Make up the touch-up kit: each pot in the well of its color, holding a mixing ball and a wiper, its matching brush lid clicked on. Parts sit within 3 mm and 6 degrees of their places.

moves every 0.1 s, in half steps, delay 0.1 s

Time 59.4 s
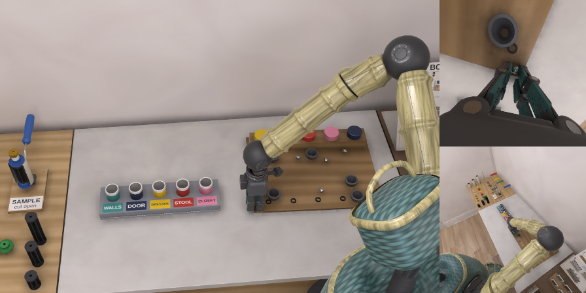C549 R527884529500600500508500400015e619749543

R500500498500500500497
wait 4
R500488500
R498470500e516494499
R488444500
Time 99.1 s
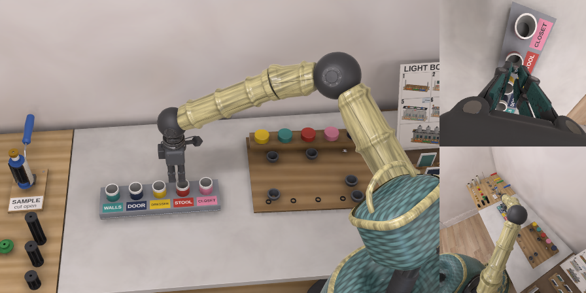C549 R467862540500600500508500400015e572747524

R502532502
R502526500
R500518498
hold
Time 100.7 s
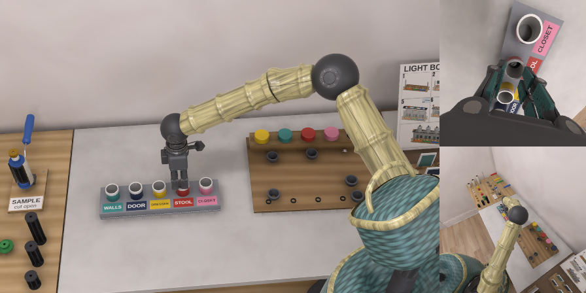C549 R471867541500600500512500401034e577748527

R595492527500470500500e588482532
R602494530500468500500e596486533
R604496531500466498500e598490534
R605498529500466498500e598494532
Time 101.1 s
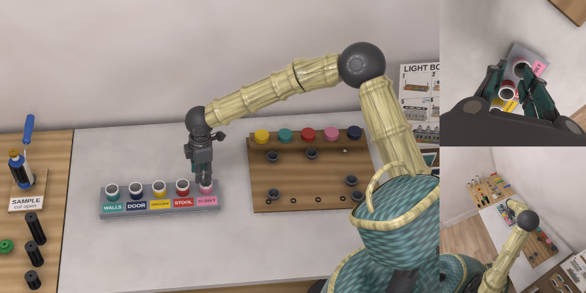C549 R491865548499600500534501406034e597745535

R605500529498468498500e601498528
R606500531498468500500e603502524
R604500531500466500500e604506521
R605500529500466498500e604510519
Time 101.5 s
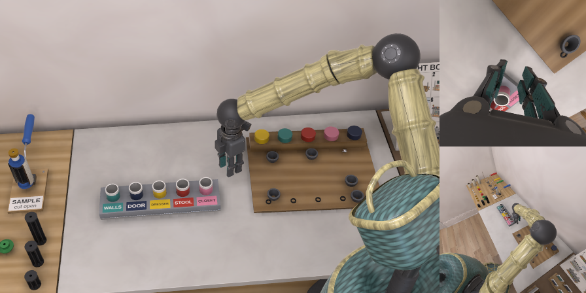C549 R515865555499600500557500418034e620745540

R605498529500466498500e605512515
R604498531500466498500e608514509
R604500531500468498500e609520505
R602500530500468500500
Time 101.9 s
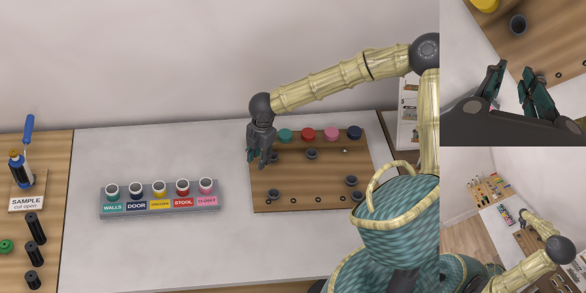C549 R538865561500600500576501435034e644748543

R602500530500466500500
R602498530500466498500
R603500528500468498500e605532490
R602500530500468498500e608540487
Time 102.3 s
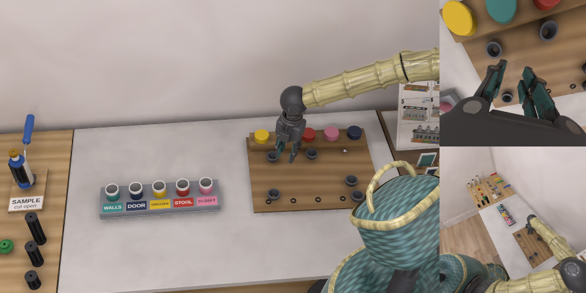C549 R561865568499600500590501456034e669754541

R604500531500466498500e605542482
R602500530500468498500e602544477
R600502530500468498500e598548475
R600506530500468498500e597554470
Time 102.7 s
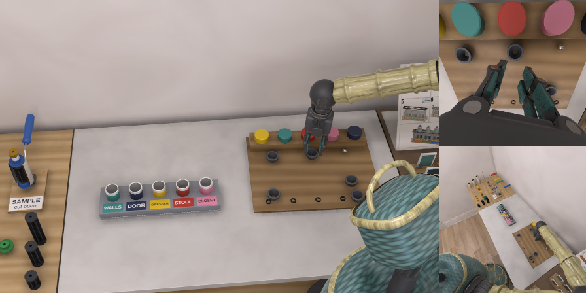C549 R584866575499600500598501480034e692765536

R598514530500468498500
R588520528500470498500
R567526522500478498500
R546532514502486498500
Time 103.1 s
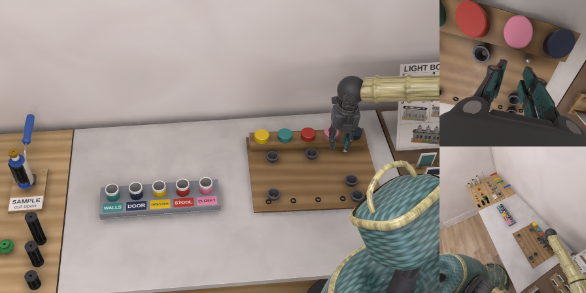C549 R604869581499600500600501503034e709777531

R525530508502492498500
R509520504
hold
R498502500
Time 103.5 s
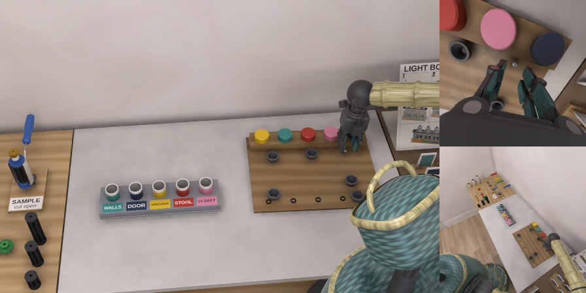C549 R609875583500600500600500509034e711780530

hold
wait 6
R498498498
hold
hold
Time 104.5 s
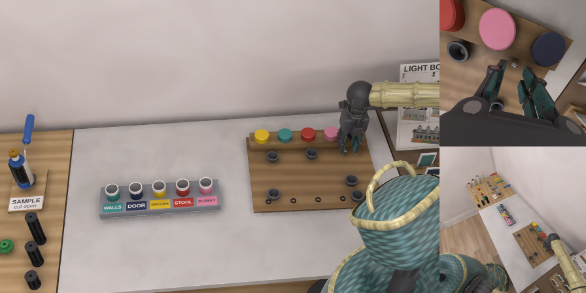C549 R609875582500600500600500508034e711780530

hold
R498508500e499508504
R498520498
R498532498
R498534498
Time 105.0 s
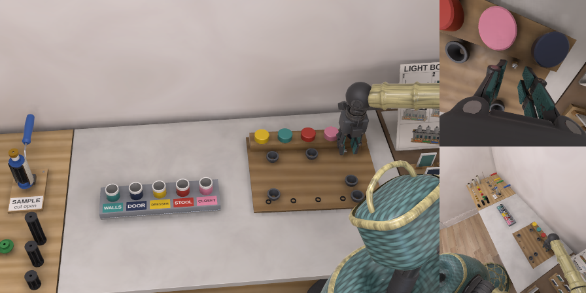C549 R609878582500600500600500508034e710781531

R498528498
R498516500
R500508500
hold
